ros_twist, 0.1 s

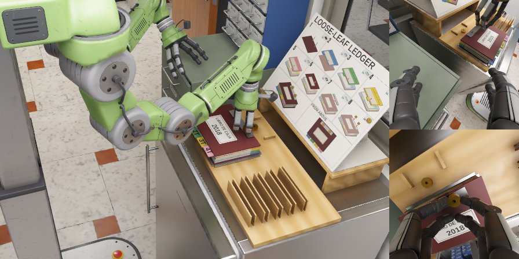R 540 -11 83, 0 0 -100, -45 -89 0, 20, tips 19 -18 146, 18 19 146, -18 8 143, -18 -7 143. L 489 300 120, 35 -64 -69, -81 -58 12, 126, tips 18 74 147, 18 -74 147, -18 -74 147, -18 74 147. Base. Camera -52 -977 1015, 31 69 -65, 93 -37 5

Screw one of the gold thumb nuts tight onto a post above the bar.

right_twist: {linear: {x: 0.000, y: 0.000, z: 0.000}, angular: {x: 0.00, y: 0.00, z: 0.00}}
right_gripper: {position: 0.004}
right_thumb: {thumb_x: 0.000, thumb_y: 0.000, thumb_z: 0.000}
right_index: {index_x: 0.000, index_y: 0.000, index_z: 0.000}
right_middle: {middle_x: 0.000, middle_y: 0.012, middle_z: 0.010}
right_ring: {ring_x: 0.000, ring_y: -0.017, ring_z: 0.011}
left_twist: {linear: {x: 0.000, y: 0.000, z: 0.000}, angular: {x: 0.00, y: 0.00, z: 0.00}}
left_gripper: {position: 0.126}
left_thumb: {thumb_x: 0.000, thumb_y: 0.000, thumb_z: 0.000}
left_index: {index_x: 0.000, index_y: 0.000, index_z: 0.000}
left_middle: {middle_x: 0.000, middle_y: 0.000, middle_z: 0.000}
left_ring: {ring_x: 0.000, ring_y: 0.000, ring_z: 0.000}
cmd_vel: {linear: {x: 0.000, y: 0.000}, angular: {z: 0.00}}
